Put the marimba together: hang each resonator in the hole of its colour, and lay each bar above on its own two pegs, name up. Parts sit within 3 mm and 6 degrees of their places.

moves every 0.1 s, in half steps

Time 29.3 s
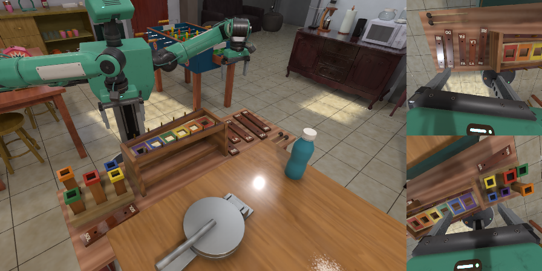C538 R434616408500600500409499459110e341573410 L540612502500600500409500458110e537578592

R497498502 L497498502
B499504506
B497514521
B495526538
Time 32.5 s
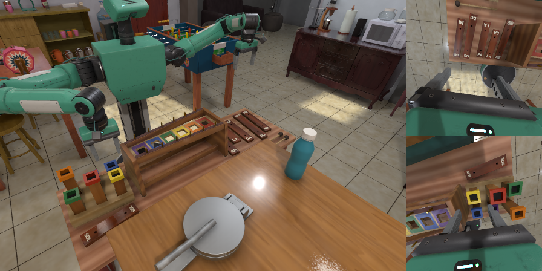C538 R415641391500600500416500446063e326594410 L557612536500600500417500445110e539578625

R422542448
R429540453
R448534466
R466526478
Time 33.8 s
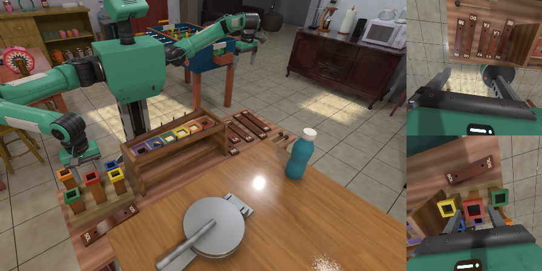C538 R401657381500600500416500446063e314602414 L556612536500600500417500445110e539578625

R499530503
R498516501502500499477
R498506501
hold
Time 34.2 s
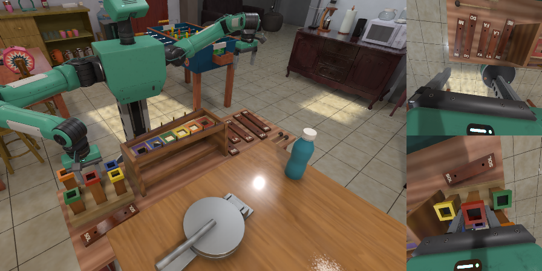C538 R401660381500600500416500446048e314604414 L556612536500600500417500445110e539578625

hold
hold
R498500501500500500492
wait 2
R498496501
R498482501
R498460501
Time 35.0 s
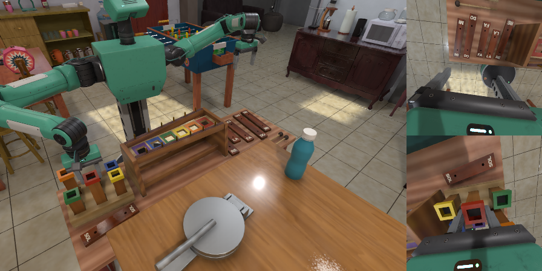C538 R401659381500600500416500446048e314604414 L556612536500600500417500445110e539578625

R499430503
R499408503
R499394503
R498392501
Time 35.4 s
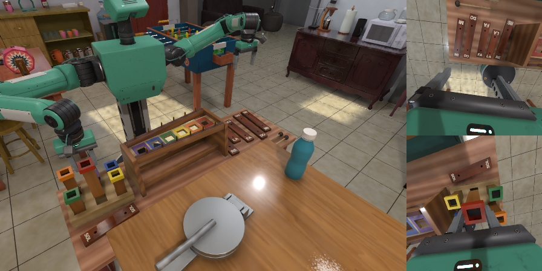C538 R401641381500600500416500446048e314598414 L556612536500600500417500445110e539578625

R498390501
R500390504
R508392509
R518396519500504500500
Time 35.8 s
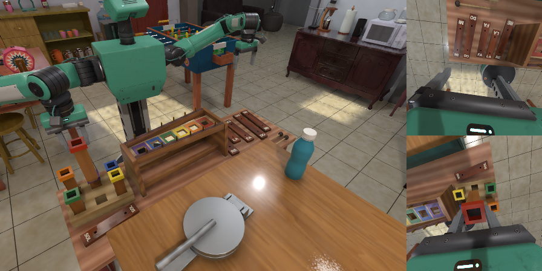C538 R402618382500600500416500446048e318591414 L556612536500600500417500445110e539578625

R535408533500510500500
R550424547500516500500
R565446560500524500500
R571470567500532500500
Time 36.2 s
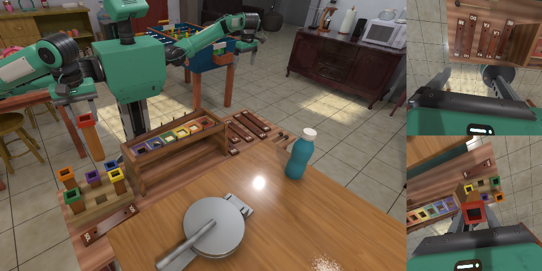C538 R412602391500600500410500457048e329582412 L556612536500600500417500445110e539578625

R576490571499536498500
R578500570499538498500
R577506569500538500500
R575508570502536499500
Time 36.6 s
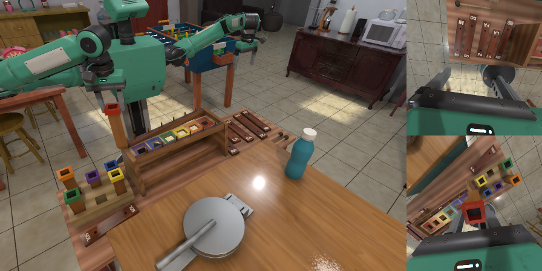C538 R429601406500600499401500483048e342578411 L557612536500600500417500445110e539578625

R575508570502536499500
R575506570500538500500
R576506571500538500500
R575506570501536497500
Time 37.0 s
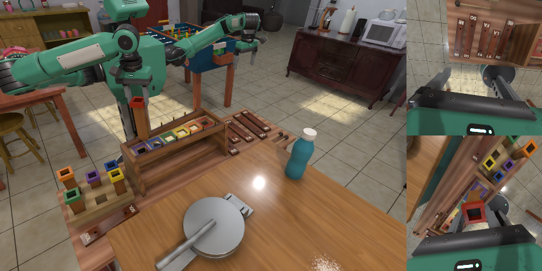C538 R447603421500600500401500511048e358574411 L557612536500600500417500445110e539578625

R574506568501536497500
R574506568500538500500
R575506570500538500500
R576506571500536500500
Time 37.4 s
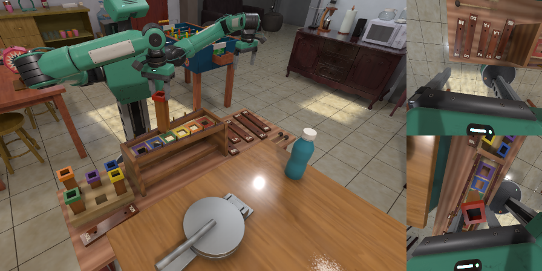C538 R464605436500600500408500538048e375570415 L557612536500600500417500445110e539578625

R575506570501536497500
R574506568501538497500
R574506568500538500500
R575506570500536500500
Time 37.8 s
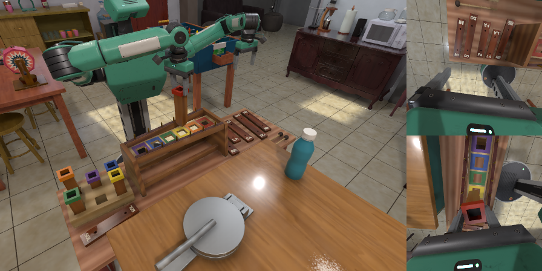C538 R481606451500600500422500562048e393567423 L557612536500600500417500445110e539578625

R578508570499534498500
R575510570499530498500
R571514567500520500500
R566518561502512499500
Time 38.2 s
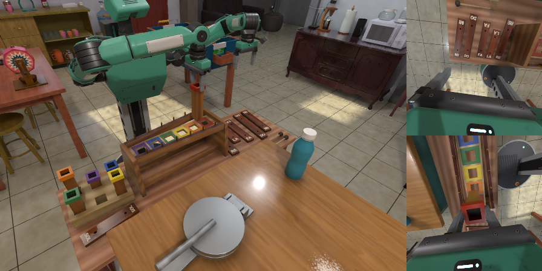C538 R498609466500600499437500578048e411566434 L557612536500600500417500445110e539578625

R550520547501506497500
R531520530
R512514514
R502508503500500500500
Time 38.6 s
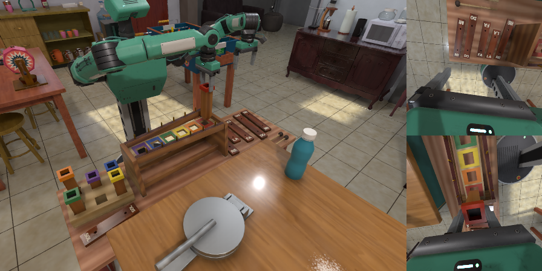C538 R506614473500600500439501579048e419568440 L557612536500600500417500445110e539577625

hold
hold
R497498502
R491504501
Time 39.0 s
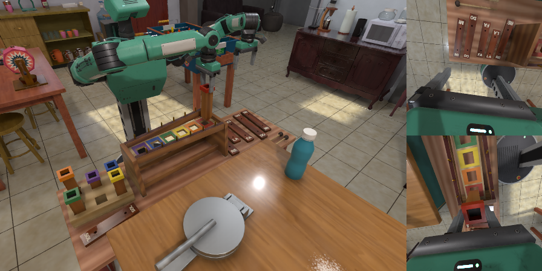C538 R507614473500600500439500579048e420568440 L557612536500600500417500445110e539577625

R487516498
R487528498
R493536500
R496542500
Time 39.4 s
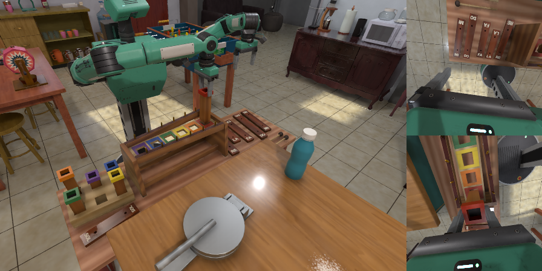C538 R505620473500600499439501579048e419571438 L557612536500600500417500445110e539577625

R497550499
R497560499
R497572499
R496580500
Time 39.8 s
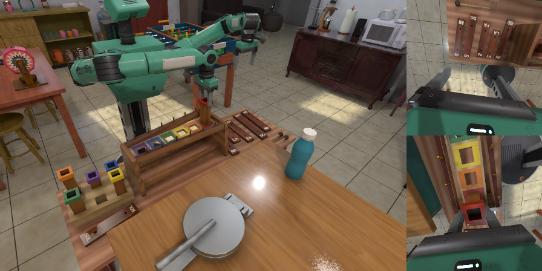C538 R505631473500600500439500579048e420577435 L557612536500600500417500445110e539577625

R497582502
R498580501
R498576501
R498560501
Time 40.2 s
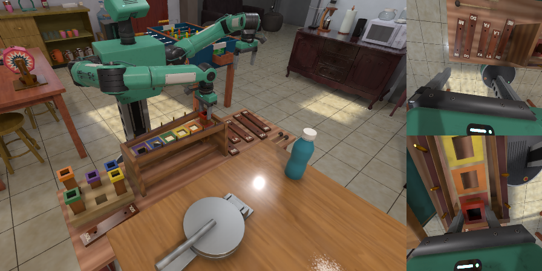C538 R505650473500600500439500579048e421586433 L557612536500600500417500445110e539578625

R496544500
R496526500
R497514499
R498504501
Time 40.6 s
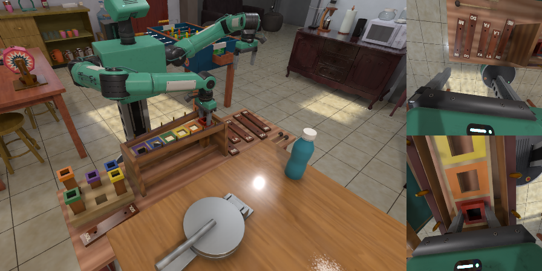C538 R505659473500600499439501579048e422590433 L557612536500600500417500445110e539577625

hold
hold
R497502499500500500510
R497502499500500500507
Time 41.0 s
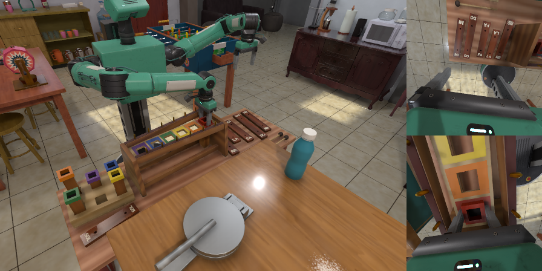C538 R505659473500600499439501579049e422590433 L557612536500600500417500445110e539578625

hold
hold
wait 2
R498496501
R497482499
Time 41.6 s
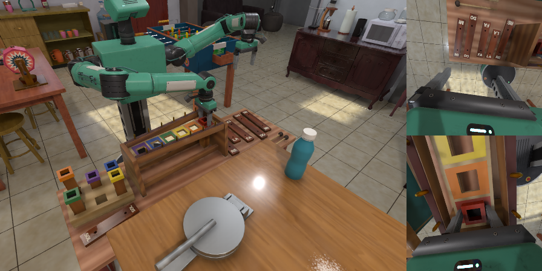C538 R505659473500600499439500579055e422590433 L557612536500600500417500445110e539577625

R495460499
R484432493
R471414487
R451416471
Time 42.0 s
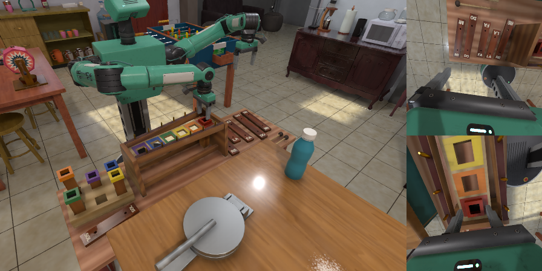C538 R502646471500600499439501579055e418583432 L557612536500600500417500445110e539577625

R432434459500500500508
R417462449
R408484445
R405502444501500502500
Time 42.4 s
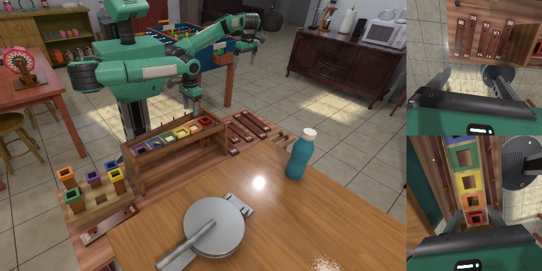C538 R486637461501600499439501579063e401578422 L557612536500600500417500445110e539578625

R407508443
R407512443
R404512442
R404512442
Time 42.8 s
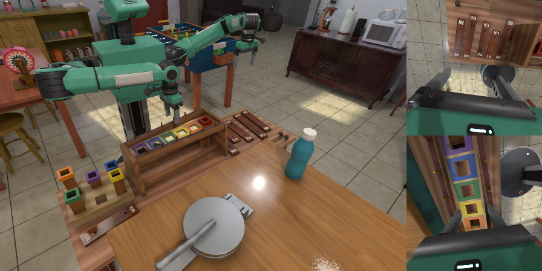C538 R466639448500600500439501579063e380581412 L557612536500600500417500445110e539578625

R404512442
R407512443
R407512443
R407512443
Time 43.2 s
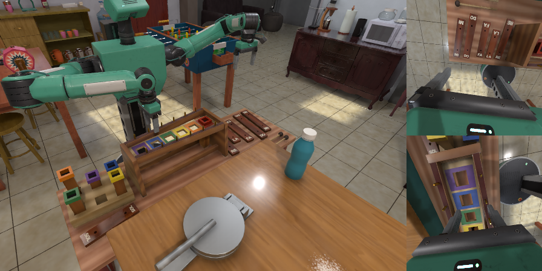C538 R446642436500600500439501579063e357585408 L557612536500600500417500445110e539578625

R405512444
R404510442500502500500
R406510441
R407512443
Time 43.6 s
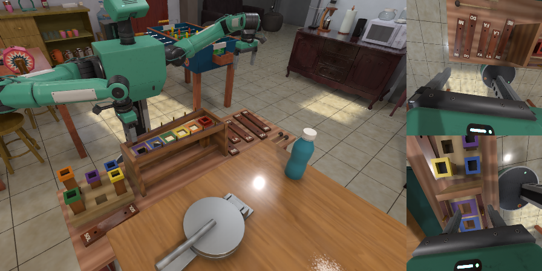C538 R428645425501600500440500580063e333591409 L557612536500600500417500445110e539578625

R407512443
R407512443
R407512443
R407512443
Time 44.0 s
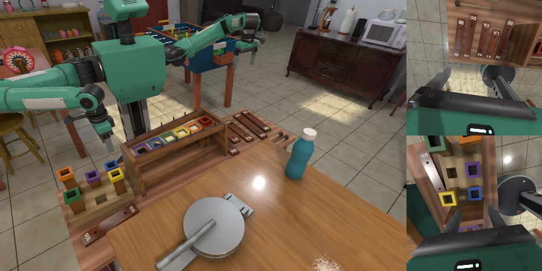C538 R406648411501600500440500580063e313597415 L556612536500600500417500445110e539578625

R407510443
R407512443
R407514443
R411516446
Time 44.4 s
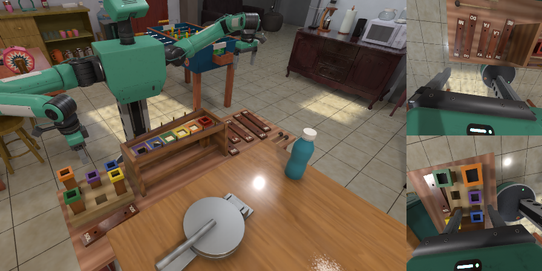C538 R386651398501600500440500580063e296603424 L556612536500600500417500445110e539578625

R418518450
R437518463
R458518476
R479512487
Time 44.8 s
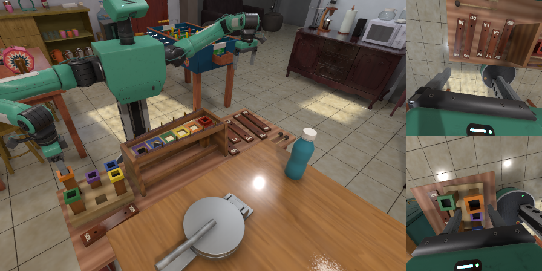C538 R373655390501600501440500580063e288606430 L556612536500600500417500445110e539578625

R491508496
hold
hold
hold
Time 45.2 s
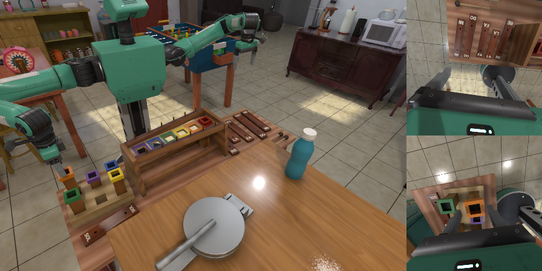C538 R371656389500600500440500580063e288606431 L556612536500600500417500445110e539578625

R502506503500502500500
R503518505
R501530506
R500534504
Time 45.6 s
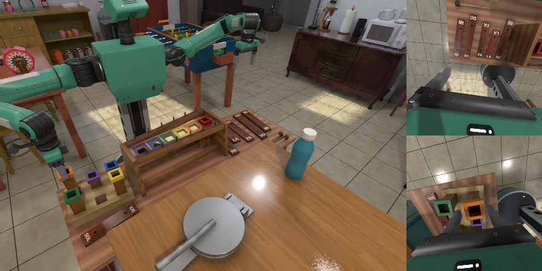C538 R371661389500600500440500580063e288607431 L556612536500600500417500445110e539578625

R499528503
R499516503500500500477
hold
hold
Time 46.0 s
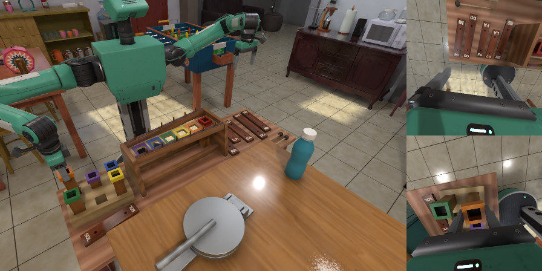C538 R371664390500600500440500580048e288608431 L556612536500600500417500445110e539578625

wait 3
R499496503
R499482503
R498460501
R498430501
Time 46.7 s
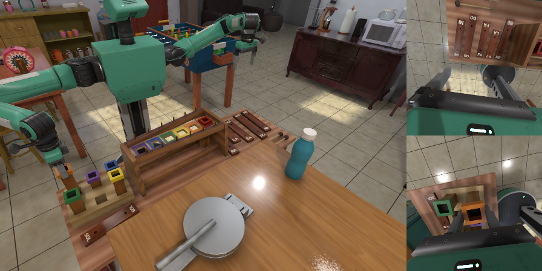C538 R371661390500600500440500580048e288607431 L556612536500600500417500445110e539578625

R499408503
R502396503
R505392504
R515394510
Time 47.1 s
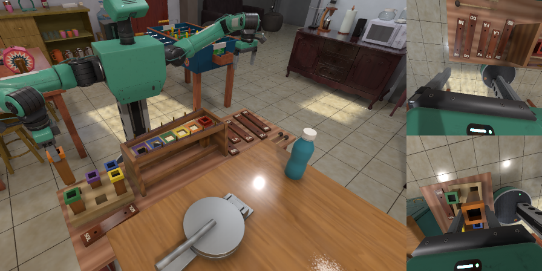C538 R372637390500600500440500580048e290604429 L556612536500600500417500445110e539578625

R527398519
R542406529
R556418537
R570434545
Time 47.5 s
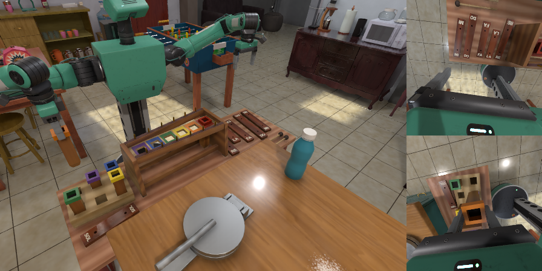C538 R383618396500600500440500580048e298597423 L556612536500600500417500445110e539578625

R580450551
R585464555
R588474555
R589478557500498500500
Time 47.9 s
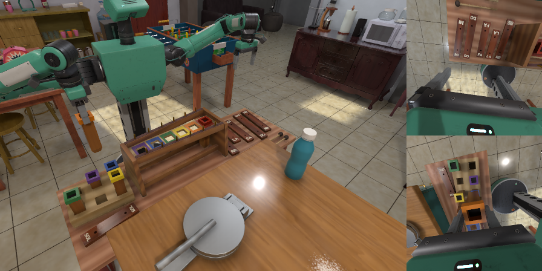C538 R399611406500600500440500580048e314591416 L556612536500600500417500445110e539578625

R589478557
R589480557
R589480557
R589480557
